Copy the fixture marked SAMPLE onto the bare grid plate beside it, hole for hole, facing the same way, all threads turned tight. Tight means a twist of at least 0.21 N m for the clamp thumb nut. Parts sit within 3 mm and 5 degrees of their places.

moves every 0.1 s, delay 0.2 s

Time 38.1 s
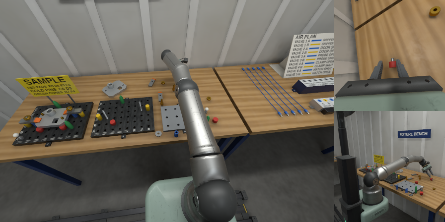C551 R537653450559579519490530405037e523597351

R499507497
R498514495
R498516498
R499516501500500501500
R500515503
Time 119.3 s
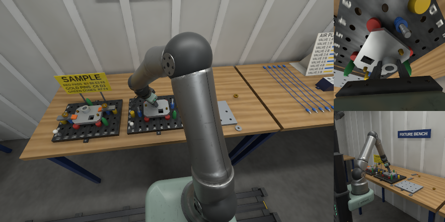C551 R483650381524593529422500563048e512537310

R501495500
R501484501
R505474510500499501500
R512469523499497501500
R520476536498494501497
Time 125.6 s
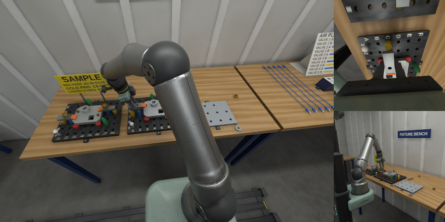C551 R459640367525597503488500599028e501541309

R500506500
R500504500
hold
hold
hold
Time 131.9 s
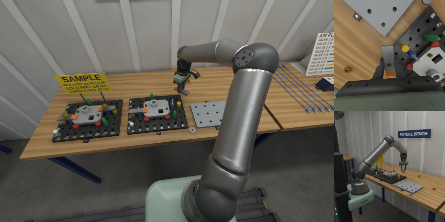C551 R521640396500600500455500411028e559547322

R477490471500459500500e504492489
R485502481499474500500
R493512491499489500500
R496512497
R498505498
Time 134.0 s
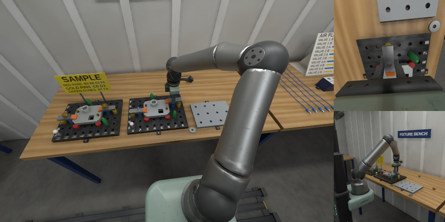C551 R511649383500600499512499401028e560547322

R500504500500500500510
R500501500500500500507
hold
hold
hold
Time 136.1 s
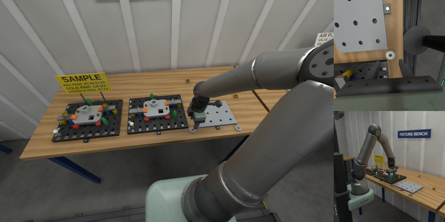C551 R538655344500600500512500401054e568530290

Re500502504
R501500500
hold
hold
hold
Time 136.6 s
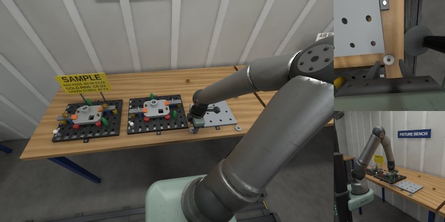C551 R538660344500600500512500401054e568532294

R500507501
R499514502
R499515502499500499500
R500513500
R500508500500500500500
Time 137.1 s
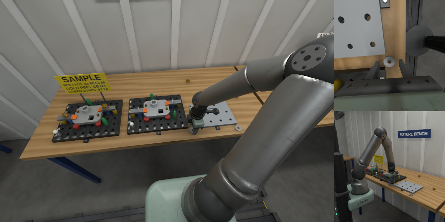C551 R538665344501600499512499401054e569534298

R500503500501500500460
R500501500501500500460
R499500500500500500460
R500500500500500500490
R500498500500500500490
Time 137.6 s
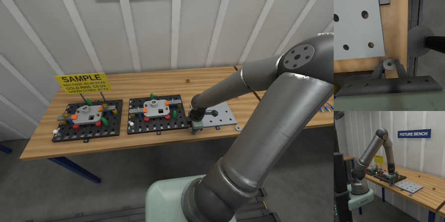C551 R538667344501600500512500401035e568535300

R499489500500500500490
R496477502
R486465505
R474459508
R461465511
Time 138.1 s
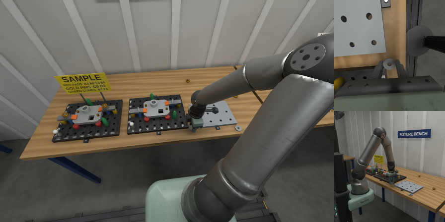C551 R535657346501600500512500401035e566531293

R452474514e486500509
R447480516
R446482516
R446483516
R446484517
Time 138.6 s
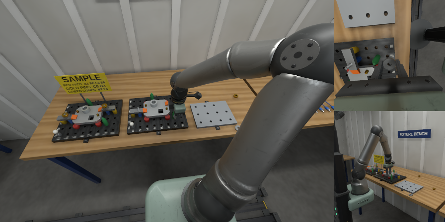C551 R509642353501600500512500401035e556530298

R446483517
R446483516
R446483515e477515527
R447486516
R453502515
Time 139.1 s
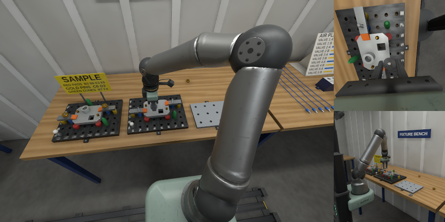C551 R476631363501600500512500401035e544536312

R460518512
R476523507
R492520502
R500513500
R501506501
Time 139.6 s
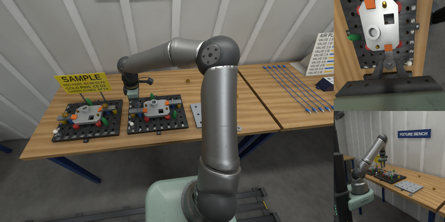C551 R462639367501600500512500401035e532545324

R501502500
R500501500
hold
R500500500
hold
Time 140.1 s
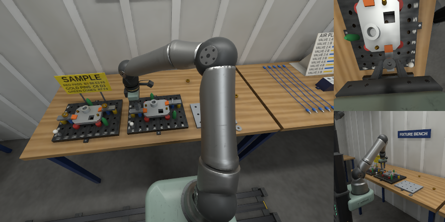C551 R462641368501600500512500401035e532546325

hold
R501503500
R502506499
R501507499
R500507500
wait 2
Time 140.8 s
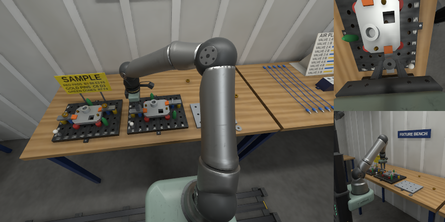C551 R462643367501600500512500401035e532547325

hold
R500505500
R500510500
R500510500
R500507500
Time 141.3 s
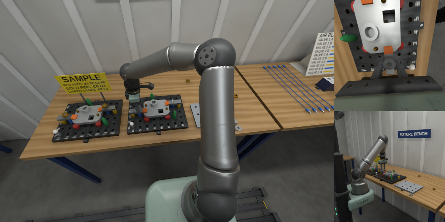C551 R462646367501600500512500401035e532547326

R500504500
R500502500500500500510
R500501500500500500508
hold
R500500500
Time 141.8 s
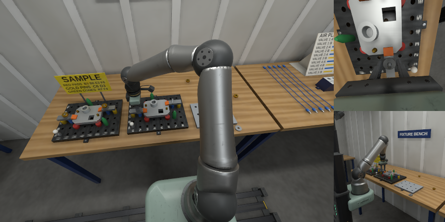C551 R462648367501600500512500401045e531548327

hold
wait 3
R502488500
R506475499500501500500
R521468496500507500500e519481481
R538470495499513500511
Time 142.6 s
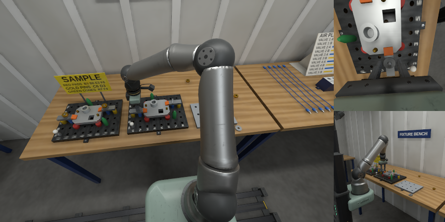C551 R464643367501600500511500401043e533545324

R552483493499517500500
R558497492500519500500
R560504492500519500500
R561505491499519500500
R561505491499519500500
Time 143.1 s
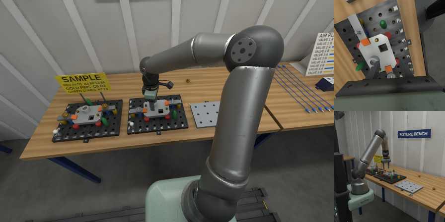C551 R495636363500600500476500403054e547533307

R561504492500519500500e516489471
R560505492500519500500e514491474
R560505492500519500500e510492476
R561505492500519499500e508493479
R561505491500519499500
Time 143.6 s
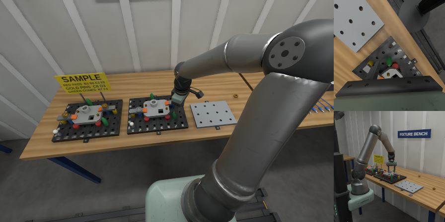C551 R525639359499600500445500416054e555527291

R560505492500520500500
R560504492500520500500
R561505492500519500500
R561505491500519500500
R561505491499519499500
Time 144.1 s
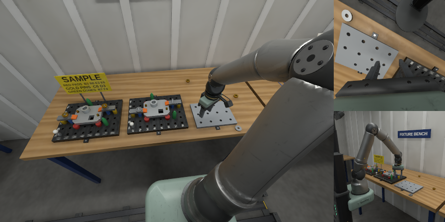C551 R559641354499600500418499442054e560526284

R560505492500519499500e521506497
R560505492500519500500
R560508492500519500500
R551521493500517499500
R540533495500513499500
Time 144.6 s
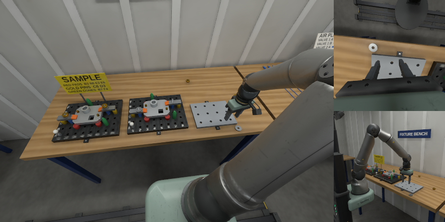C551 R596646349499600500402499479054e572529282

R523533497500507500500
R508526499
R500514500
R499505501
hold
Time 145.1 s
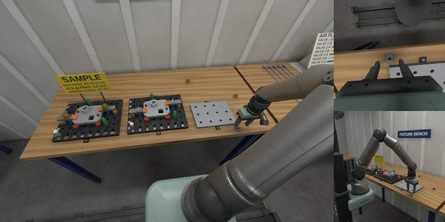C551 R605659347499600500401499489054e582536288

R500500500
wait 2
R500507500500500499500
R499514500
R499516500
R500514499
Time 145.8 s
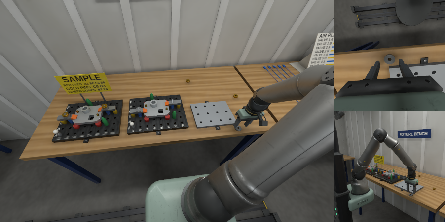C551 R604662348500600500401500488054e583537290

R500509500500499500500
R500503500500499500460
R500500500500500500460
R500500500500500500460
R500500500500500500490
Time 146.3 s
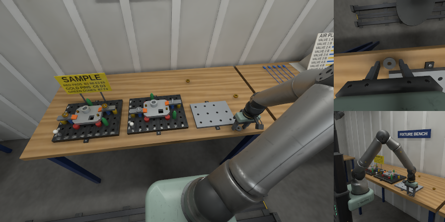C551 R604666347500600500401500488035e585539292

R500498499500500500490
R499488500500500500490
R495476502e490489488
R484465506e481484487
R471461511e473482490
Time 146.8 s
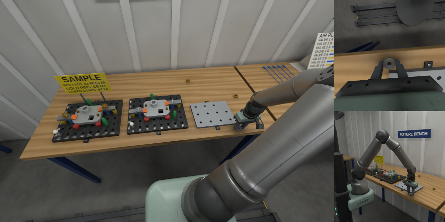C551 R604663347500600500401500488035e582537289

R457469516e472485497
R449479520e475490504
R446485521e477494508
R445487521500500500500e479496509
R444488521e482498510
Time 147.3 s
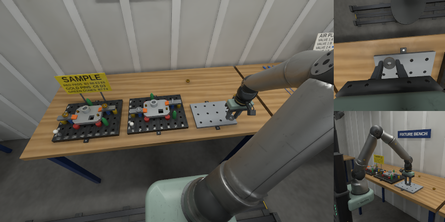C551 R583647356500600500401500488035e568529288

R444488522
R444488522
R445488521
R445487521
R445487522
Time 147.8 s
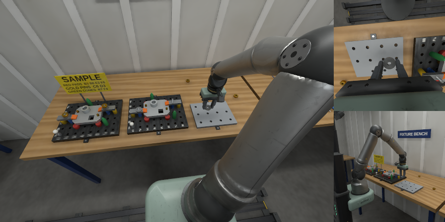C551 R552640368501600500401501488035e558529295

R444488522
R445490521
R448497520e488512526
R454507518
R472515511
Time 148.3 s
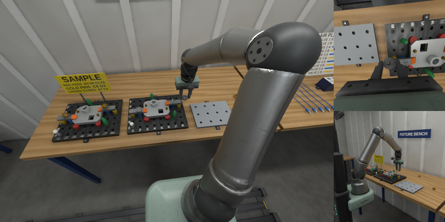C551 R521633379501600500401501488035e549533307

R489518504
R499513500
R500507500
hold
R500501500
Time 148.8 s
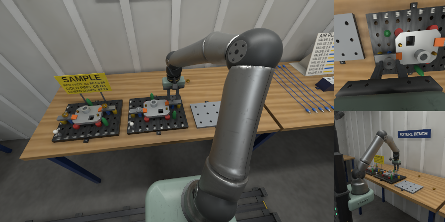C551 R510641383500600500401500488035e547537314

hold
hold
hold
R500503500
R500506500
R500507500
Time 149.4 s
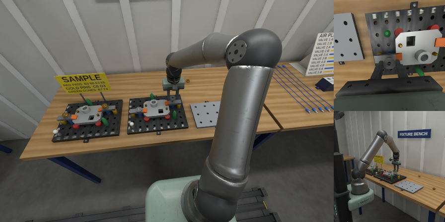C551 R510642383500600500401500488035e547538314

R500507500
hold
R500501500
hold
hold
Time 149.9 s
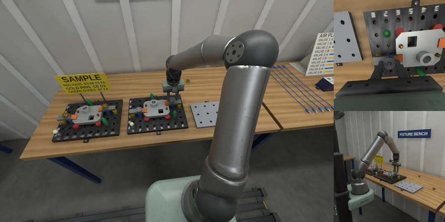C551 R510644383500600500401500488035e547539315

R500505500
R500509500
R500510500
R500507500
R500504500
R500502500500500500510
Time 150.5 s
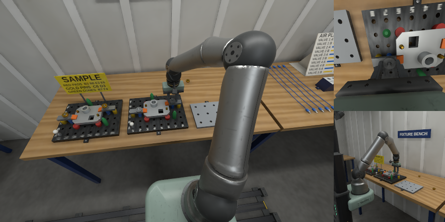C551 R510648383500600500401500488035e547540317

R500501500500500500508
hold
hold
hold
hold
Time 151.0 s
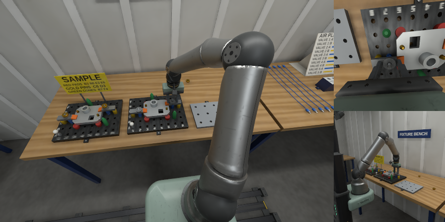C551 R510649383500600500401500488043e547540317

R501487501
R503474506
R510468522502500500500
R517471539504500501505
R523484550505500501500e512516517
R526498556506500501500e513525526
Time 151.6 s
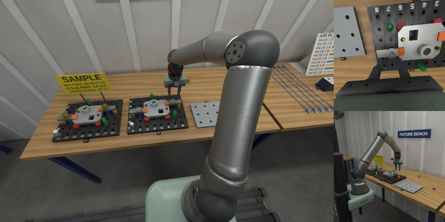C551 R515636393500600503401500488048e548539316

R528505560507500501500e510529529
R527505559507501501500e507532529
R527505560507501500500e505536530
R528506560507500500500
R527509559508500501500
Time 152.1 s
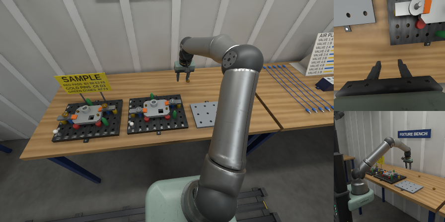C551 R530637425498599514401500489048e553556332

R524516556508500501500
R520531546506500500500
R514543532504500500500
R508540518
R502529507
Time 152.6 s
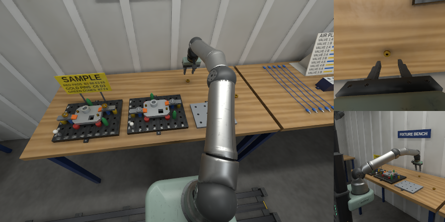C551 R542650451496597524401499488048e551584347

R500515502
R500507501
R500503500
hold
hold
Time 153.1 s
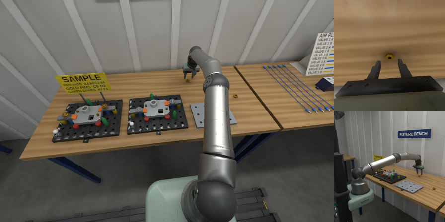C551 R543658453497597525401500488048e551589349

hold
hold
Re494497500
hold
Re492497500
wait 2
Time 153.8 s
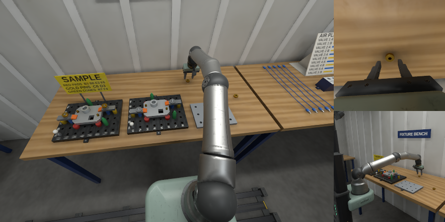C551 R543658453497597525401499488048e548588349

R500500500
hold
hold
R499507500
R499514500
R499517500
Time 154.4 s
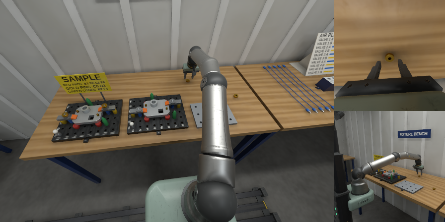C551 R543658453497597526401500488048e548588349

R500514500
R500508500
R500503501500500499460
R500500500500500499460
R500500500500500500460
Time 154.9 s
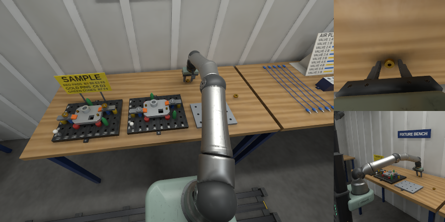C551 R542665453497597525401500488048e548591350

hold
R500498500
R498487499
R496475496
R487464486
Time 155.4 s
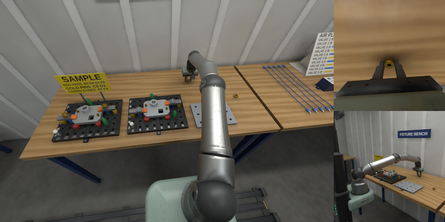C551 R542664453497597525401500488029e548589349

R477461475
R467468465
R461481458
R459488456
R459489455
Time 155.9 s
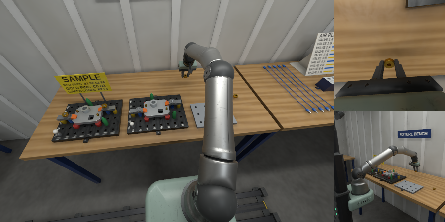C551 R530647441497597526401500488029e544563338

R458489455
R458489455e486470474
R458489456
R459489456
R458489455
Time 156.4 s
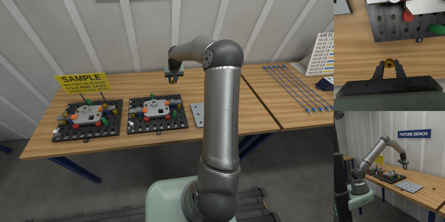C551 R507641416497597526401500489029e536544323

R458489455
R458489456
R459489456
R459489456
R459491456
